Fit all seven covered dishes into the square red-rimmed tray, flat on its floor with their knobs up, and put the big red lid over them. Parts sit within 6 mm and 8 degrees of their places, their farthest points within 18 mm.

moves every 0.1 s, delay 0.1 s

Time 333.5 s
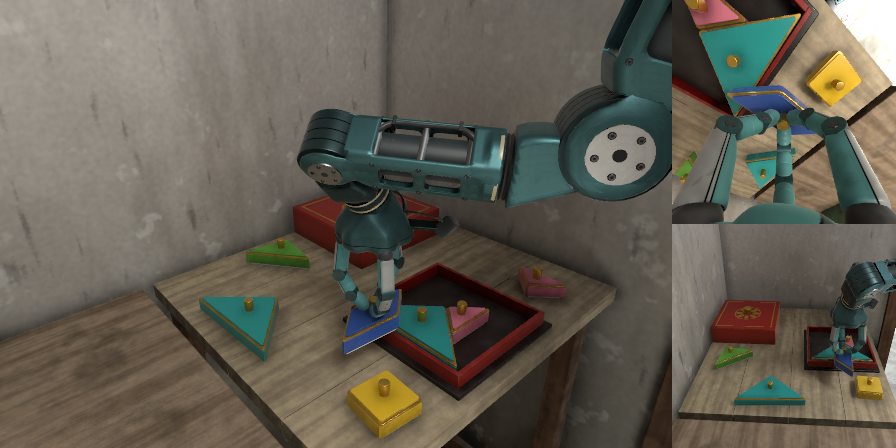C525 R512594391500600500432499427010t500485652i512507652m490506652e560532359

R551496503501497499500i491494494
R550499503500496499500i491494495m510493494
R546502502500496500500i492494495m510493494
R540505502500497500500i492494495m510493494
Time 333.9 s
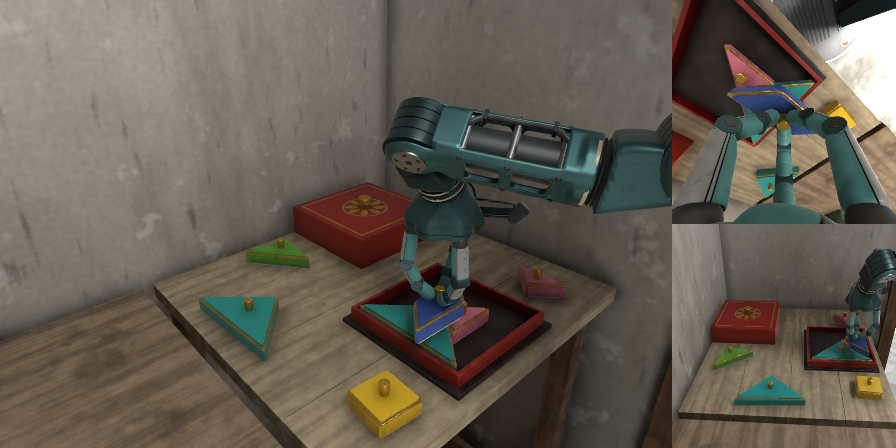C525 R534593393500600500436500423010t500485652i511507652m490506652e580534352

R530508502i492493495m510493494
R519511501501499500500i492493495m510493494
R510511501i492493495m510493494
R504510500i492493495m510493494
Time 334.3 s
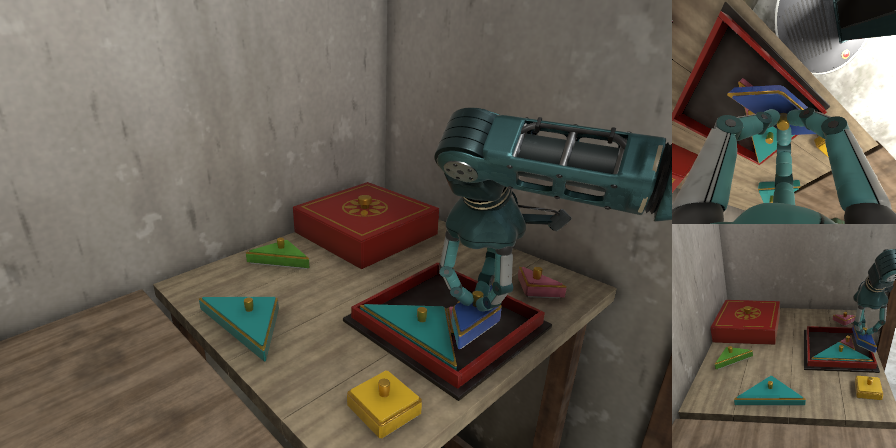C525 R546597394500600500438500422010t500485652i511507652m490506652e590533345

Ri492493495m510493494
R500501500i492493495m510493494
Ri492493495m510493494
Ri492493495m510493494
R500500500i493493495m509493494
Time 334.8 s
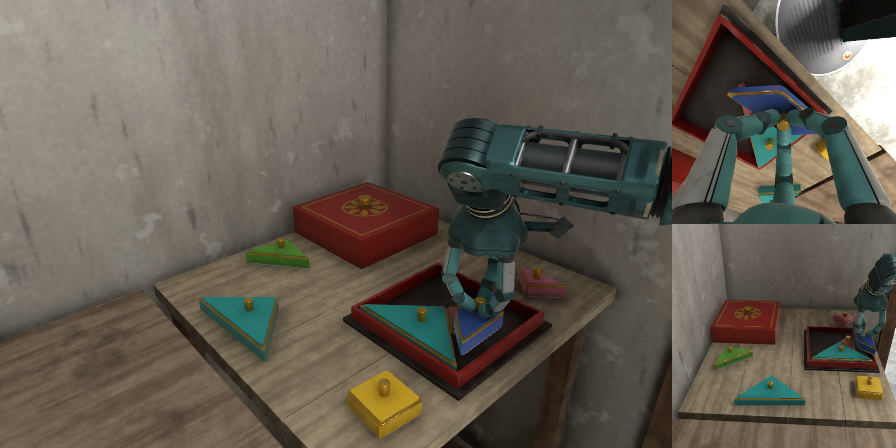C525 R546599394500600500438500422010t500485652i511507652m490506652e591533345

R500501500i493493495m509493494
R500503500501501501500i493493495m509493494
R500504499i493492495m509493494
R500506499501501501500i493492495m509493494
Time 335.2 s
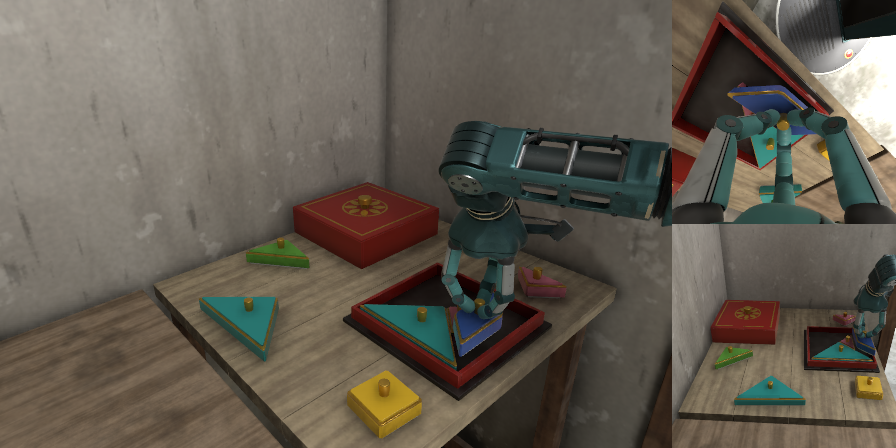C525 R546600394499600501437500422010t500485652i512507652m490506652e591533345

R500508499i493492495m509493494
R500510500i493492495m509493494
R500511500t500508496i493492495m509493494
R500510500i493492496m509493495
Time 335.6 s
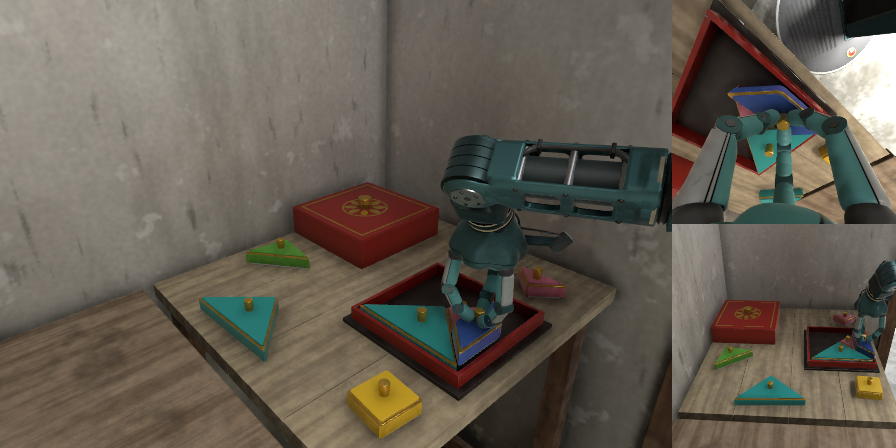C525 R546604394498600502437500423010t500485652i512507652m490506652e591533345

R500509500i493492496m509493495
R500509500i493492496m509493495
R500507500i493492495m509492494
R500504500i493492495m509492494
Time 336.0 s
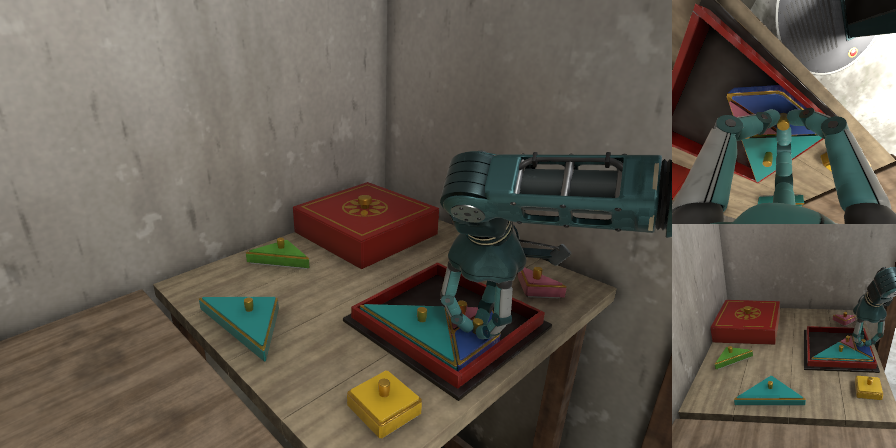C525 R546608394498600502437500423010t500485652i512507652m490506652e590533345

Ri493492495m509492494
Ri493492495m509492494
Ri493492496m509492495
Ri494492496m509492495
R500501500t500506497i495494497m507494496
R500500500t500502499i498498499m502498499
Rt500499500i501500500m499500500
Rt500499500m499501500
R500499500t500498500i502501500m498501500
R500495500t500498500i502501500
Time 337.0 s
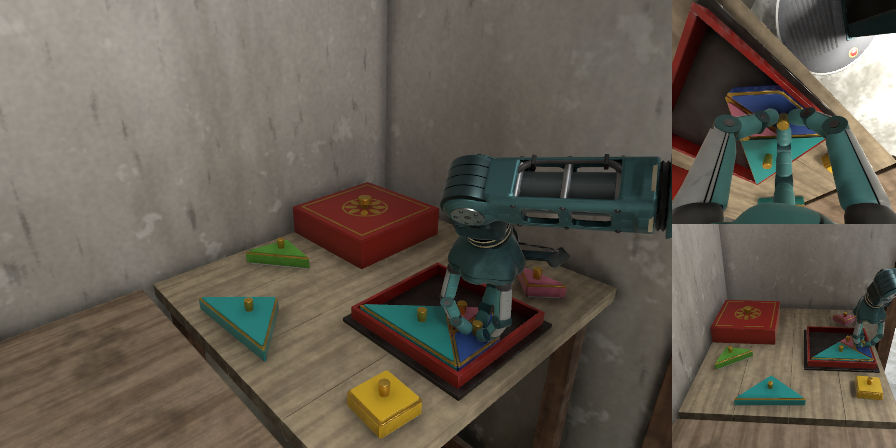C525 R546608394498600502437500423013t500483652i513507652m489507653e590533346

R500491500t500494500i505503500m494504500
R499488499t500490500i510506500m489506500
R496487497t500492500
R487489491m493504500
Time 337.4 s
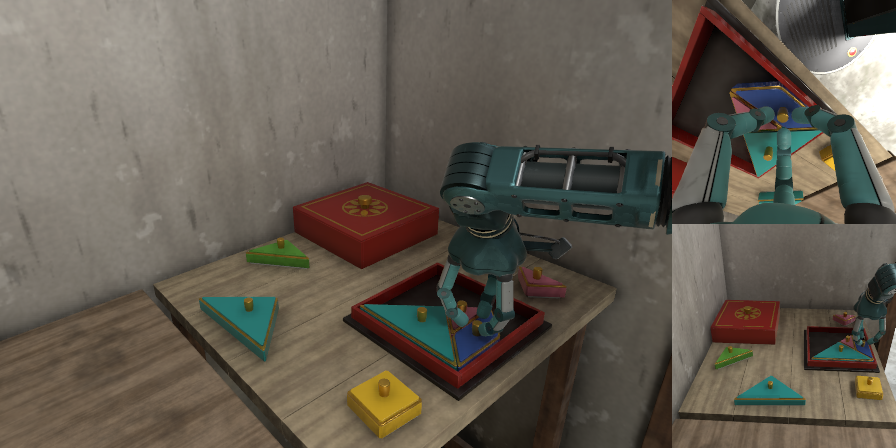C525 R546604393498600502437500423028t500476652i519511652m482511652e591533345

R477492485
R468495480499499499500
R462499476499498499500
R458501473499498500500
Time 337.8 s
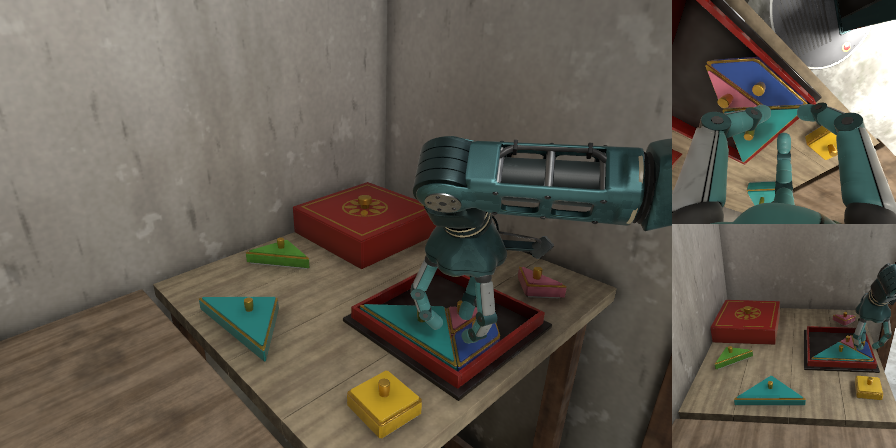C525 R535601386499600502437501422037t500473652i523514652m477513652e588533349

R459502473
R461502474498499499500
R465503477
R472503482499499500500
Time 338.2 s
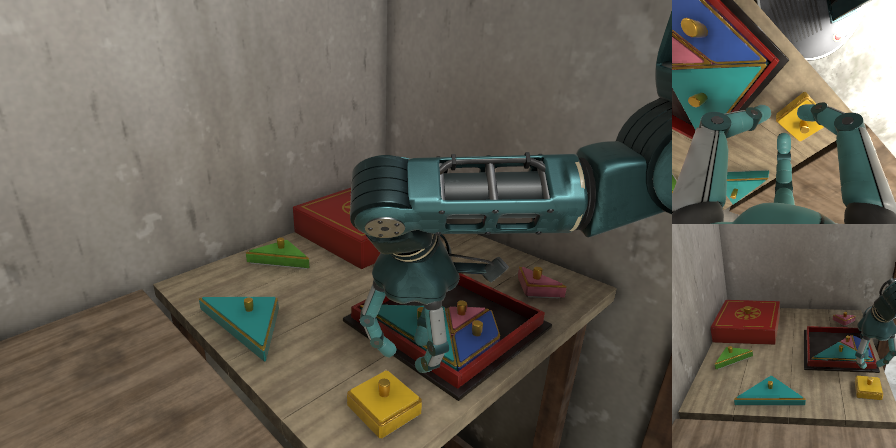C525 R518602374500600501439501421037t500473652i524514652m477513652e574534353

R480503487499499500500
R489502492
R495501497
hold
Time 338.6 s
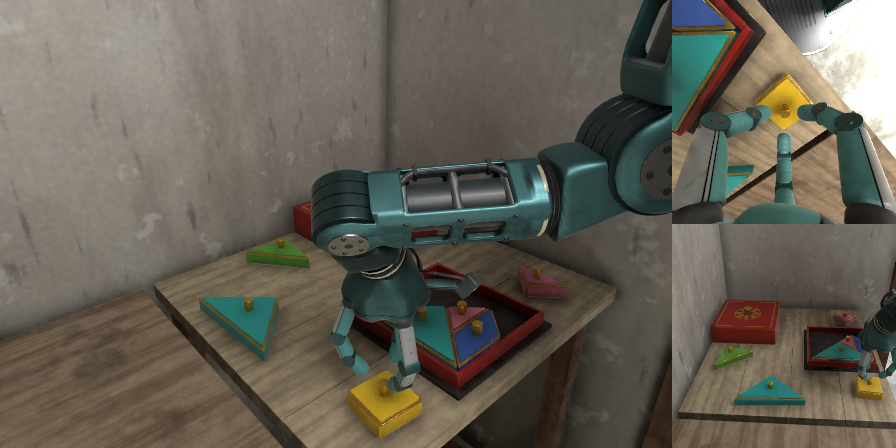C525 R511603368501600500440501420037t500473652i524514652m477513652e565533353

R500501500
hold
hold
R500502501t500502500i498499500m502499500
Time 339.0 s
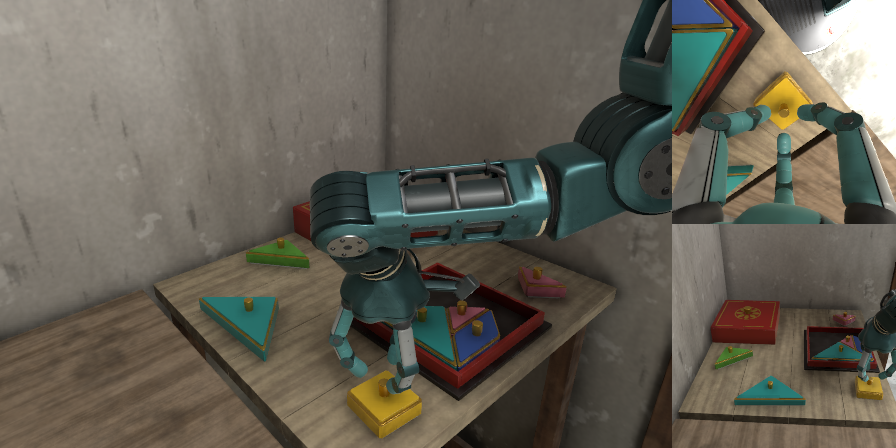C525 R510604368500600500440500420037t500473652i524514652m477513652e564533353

R501504501t500504500i496498500m504497500
R501507500
R501510500t500504500i496498500m504497500
R500511500t500504500i496498500m504497500
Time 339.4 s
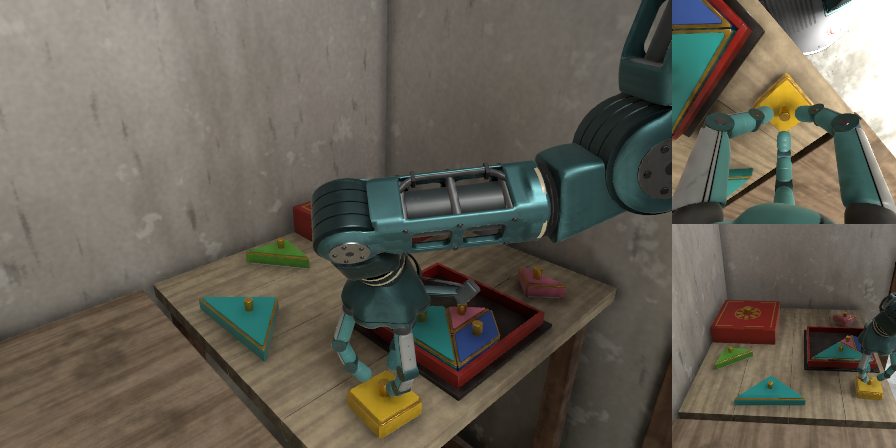C525 R511606368500600500440500420030t500477652i520512652m480511653e564533353

R500510500t500504500i496498500m504497500
R500508500t500504500i496498500m505497500
R500505500t500504500i496498500m505497500
R500502500t500504500i496498500m505497500
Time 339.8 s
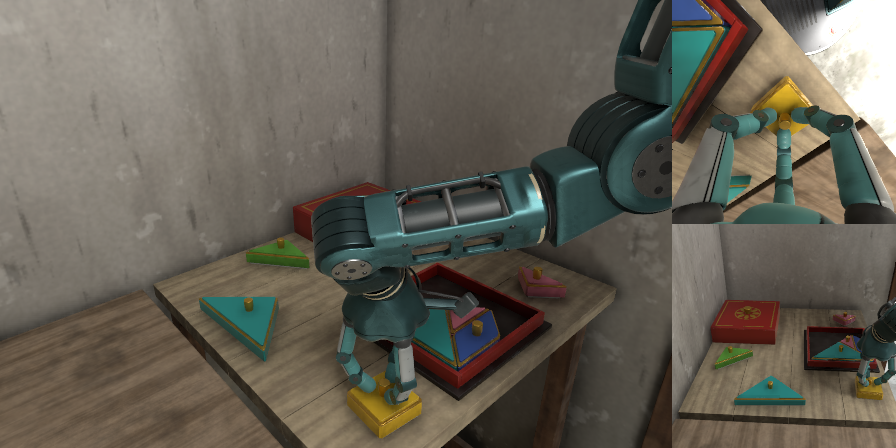C525 R511610368500600500440500420020t500482652i516509652m485509653e563533353

Rt500504500i496498500m505497500
R500500500t500504501i496497500m505497500
Rt500504501i499500500m501500500
Rt500501499i497498498m503498498
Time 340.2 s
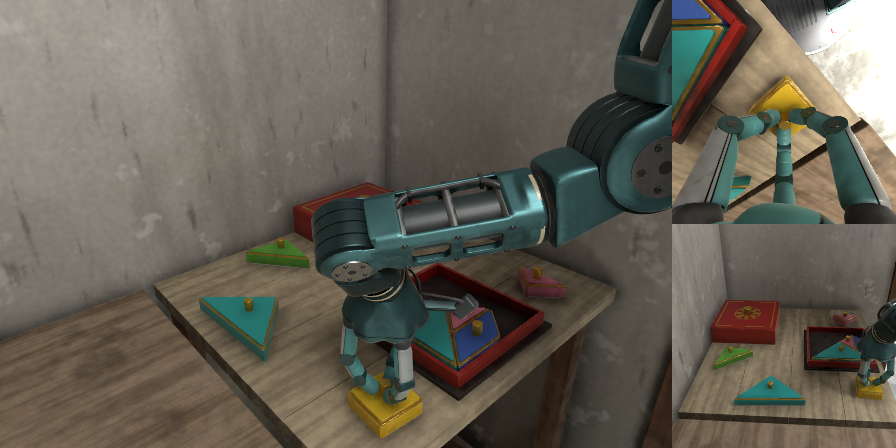C525 R511610368500600500440500420012t500486653i514508653m489506654e563532353

R500500500t500504497i492496496m508496496
R500496500t500507495i488493493m512493493
R500490500t500508496m512493493
R501485502500499500500
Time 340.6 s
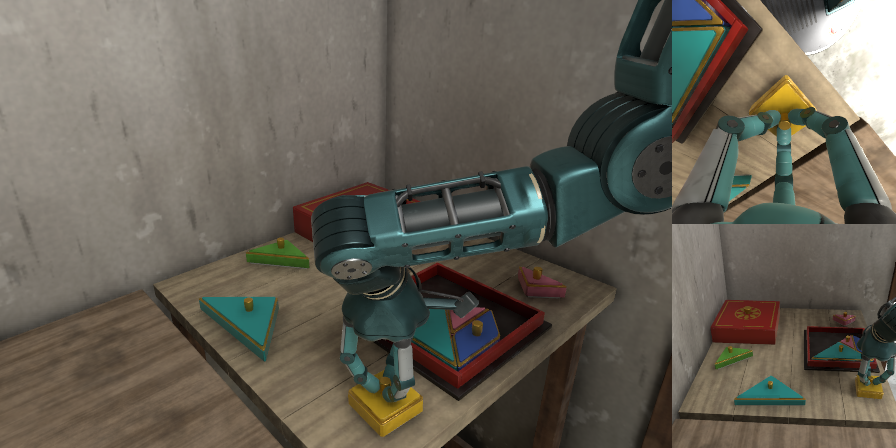C525 R511609368500600500440500420010t500487652i513507652m490506653e563533353

R504482505500497500500
R511480513500493500500
R517480521500490500500
R522480528500487500500
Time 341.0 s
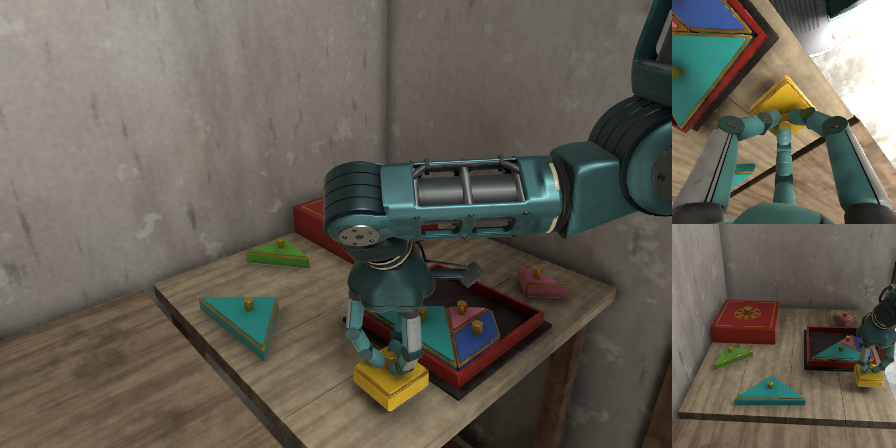C525 R514601373500600500446500416010t500487652i513507652m490506653e568533353

R525482532501484500500
R527485533501484500500
R527488533501484500500
R527492533501483500500
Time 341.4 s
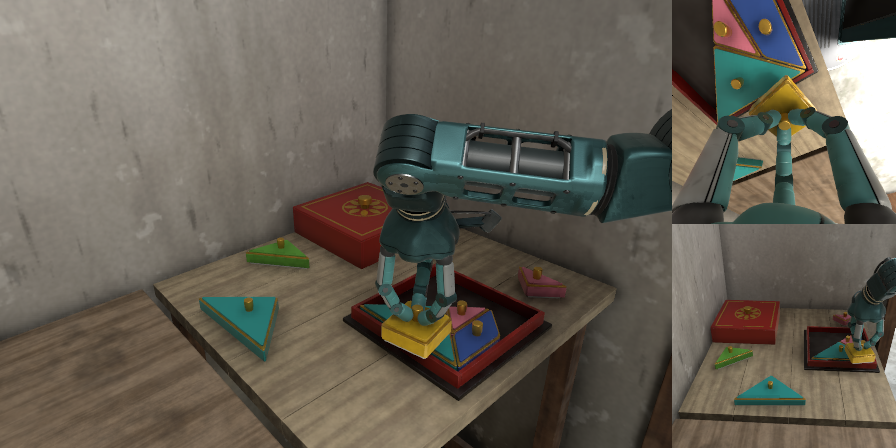C525 R524594387500600500466500406010t500487652i513507652m490506653e580534352

R526496533501483500500
R526498533501484500500
R526499533501484500500
R526501533500483500500
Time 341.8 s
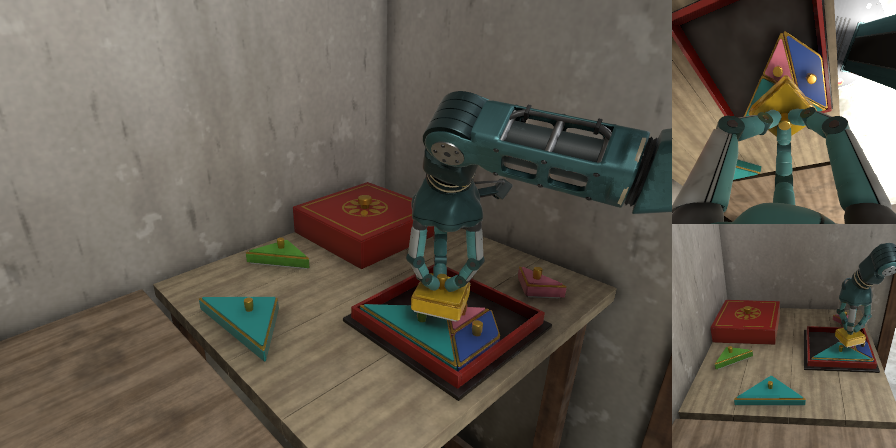C525 R535592402500600500491500400010t500487652i513507652m490506653e587533347

R525502532500484500500
R524503529501486500500
R520504526502487500500
R515508519501490499500
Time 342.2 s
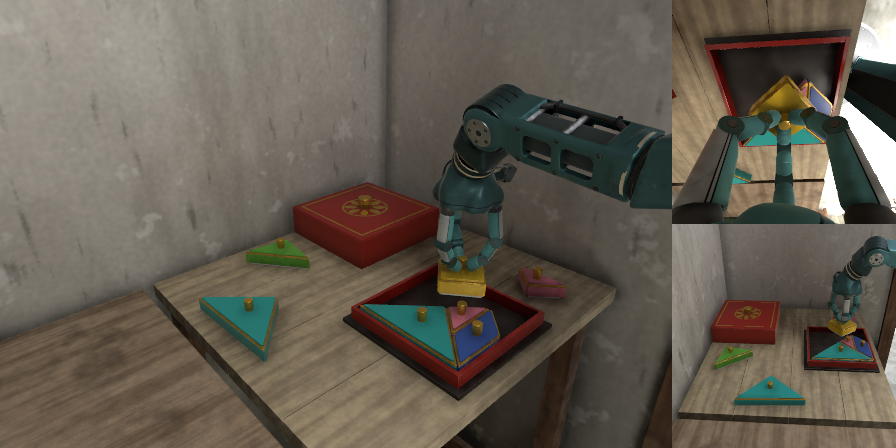C525 R546593415500600499514499401010t500487652i513507652m490506653e585533343

R510511512501494499500
R505511506501497500500
R502509502
R501505500
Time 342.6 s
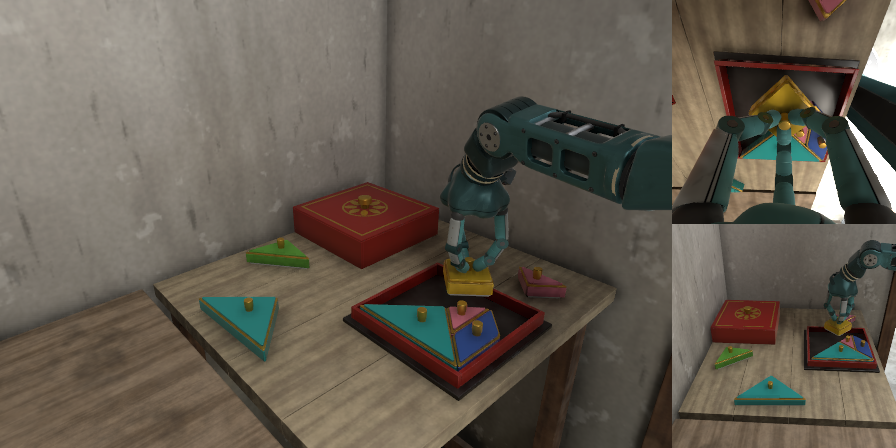C525 R549598420500600500522500402010t500487652i513507652m490506653e583533344

hold
hold
R499501499
R499502499
R500504499
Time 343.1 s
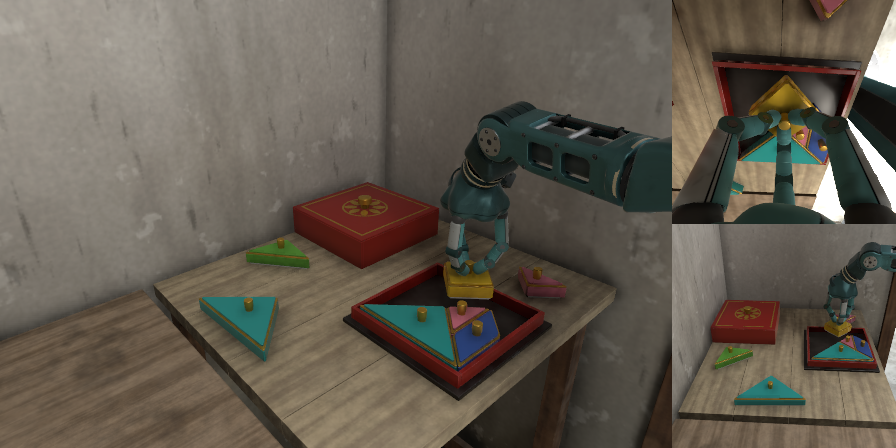C525 R549599420500600501522501402010t500487652i513507652m490506653e583533344

R500506499
R500508499
R499510499
R499511500
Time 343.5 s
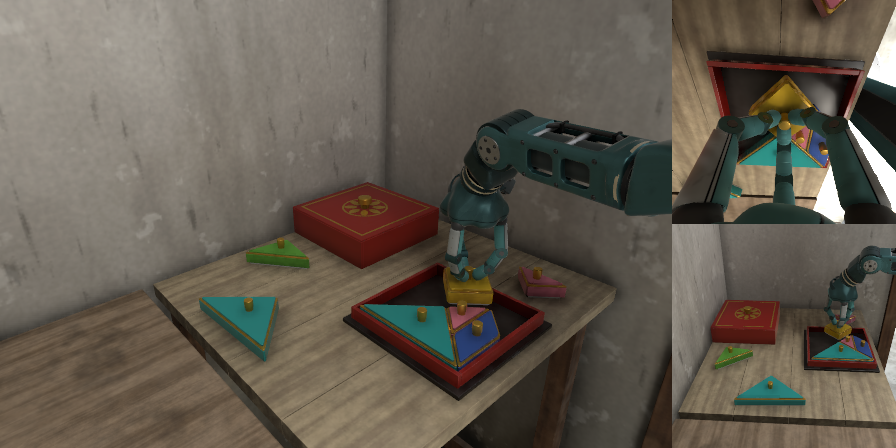C525 R549602420500600500522500402010t500487652i513507652m490506653e583533344

R500511500
R500509500
R500508500500501500500
R500507500
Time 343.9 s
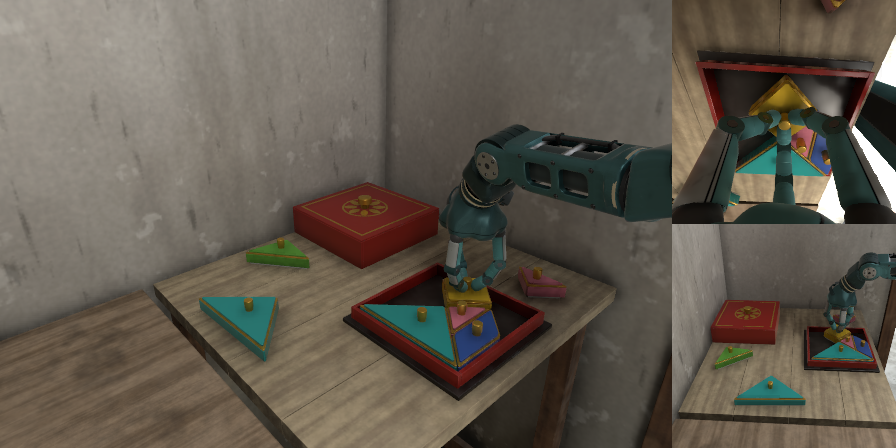C525 R549606420500600500522500402010t500487652i513507652m490506653e582533345

R500504500
R500502500
hold
hold
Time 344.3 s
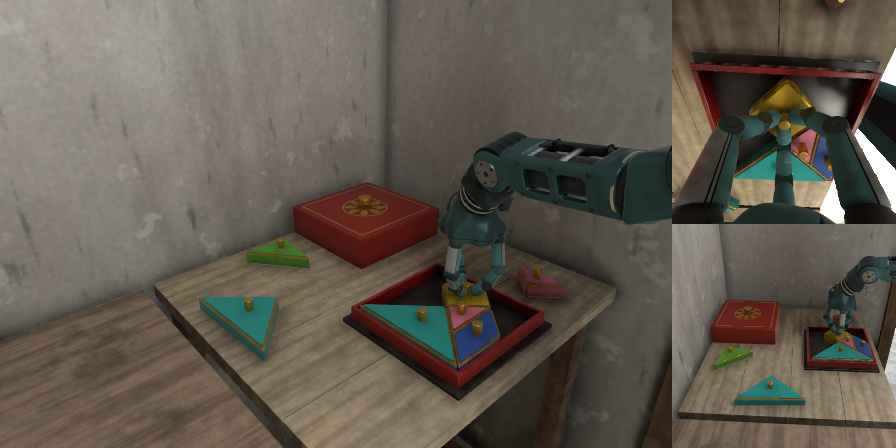C525 R549609420500600500521500402010t500487652i513507652m490506652e582534346

Rt500506497i492495496m508496496
R500499500t500502499i497498499m503498499
Rt500499500i501500500m499500500
R500499500t500499500i501501500m499501500
R500495500t500498500i502501500m498501500
R500491500t500498500
R499488500t500494500i504503500m494503500
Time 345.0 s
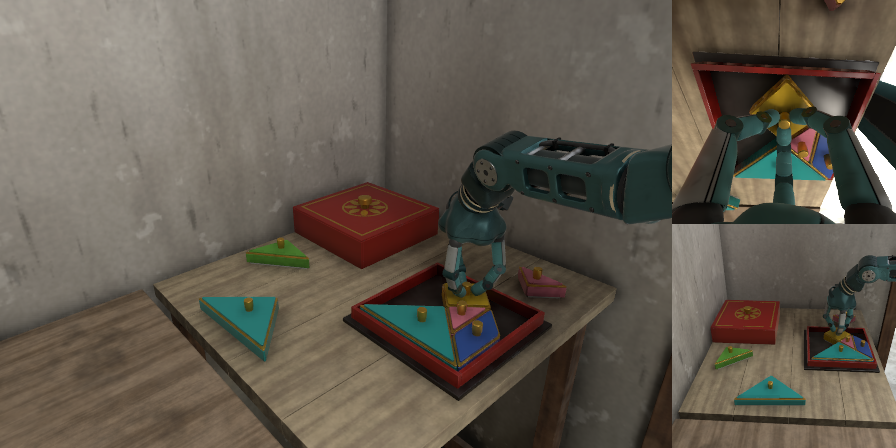C525 R549608420500600500521500402014t500485652i515508653m488507653e582534346

R497487502500501500500t500489500i509505499m489506499
R490489507500504500500m489506499
R483492512500506500500i506503500
R478497515499508500500m496502500
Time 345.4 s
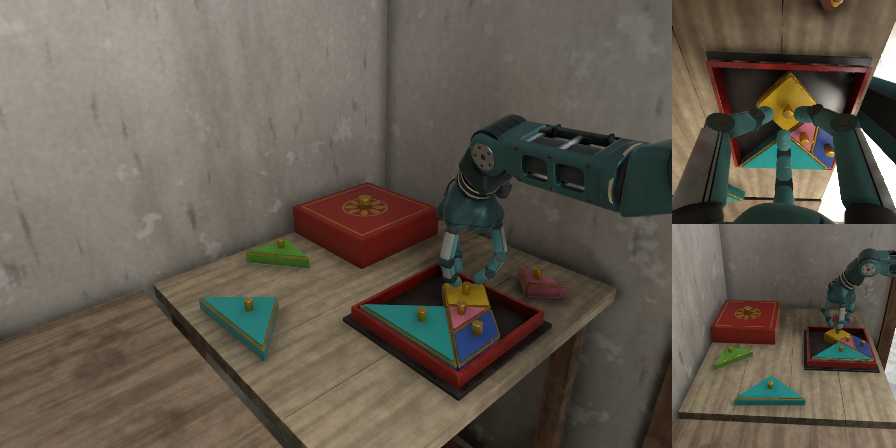C525 R547602421500600501518501402032t500475652i521512652m480511652e582534347

R475501518500510500500
R476503517500509500500
R480504513500507500500
R488504508500505500500
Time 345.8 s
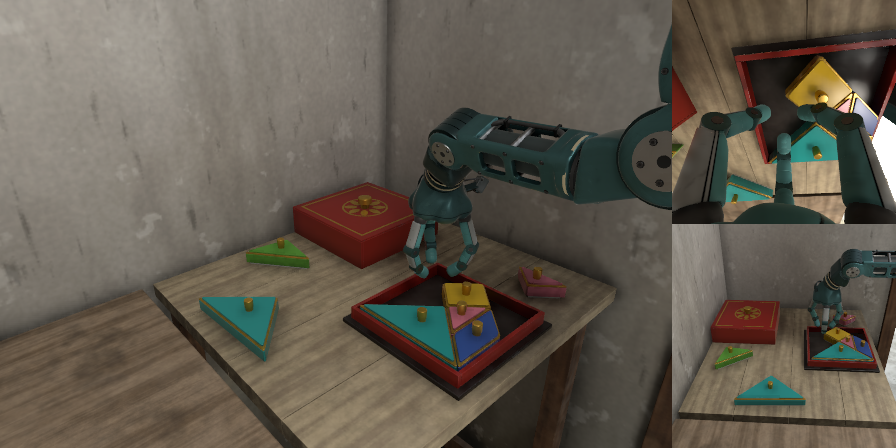C525 R536602428500600500505500400038t500473652i524514652m477514652e575534357

R495504503
R499503501
hold
R500500500
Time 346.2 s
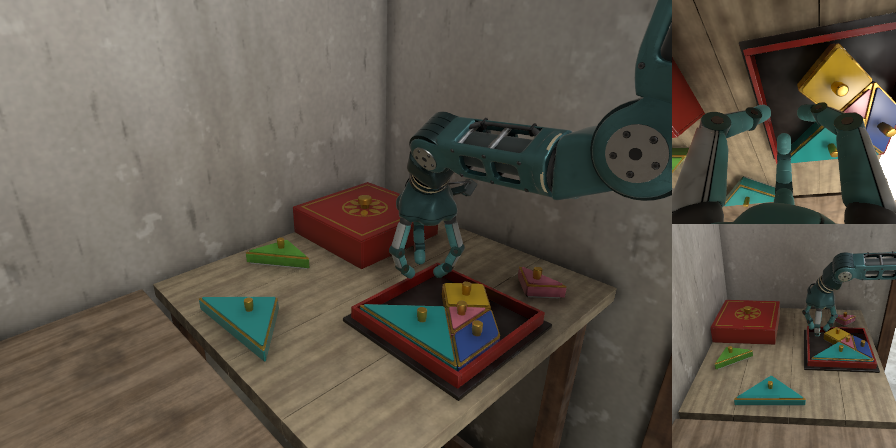C525 R533604430500600500501500400038t500473652i524514652m477514652e572533361

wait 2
R500499500
hold
Re501505499
Re501509499
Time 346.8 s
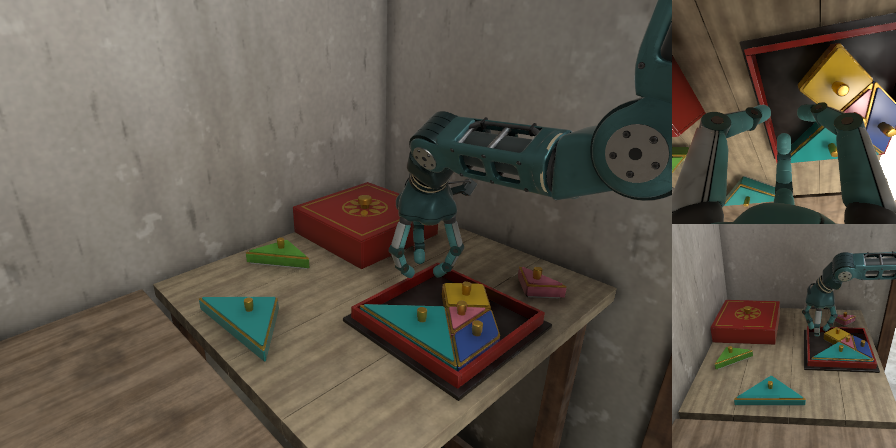C525 R533604430500600500501500400038t500473652i524514652m477514652e572533361

Re501510499
R500499500e501510499
Re501512499
Re501513499
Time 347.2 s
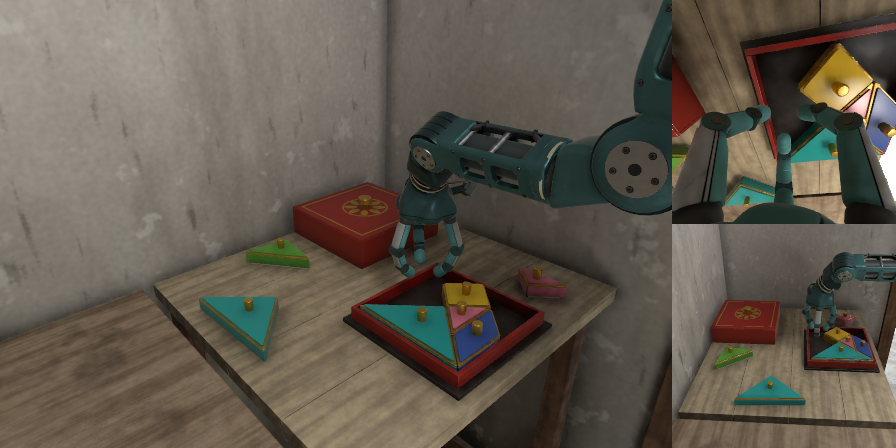C525 R533604430500600500501500400038t500473652i524514652m477514652e573537360

Re501515499
Re500516500
Re500517500
Re500518500
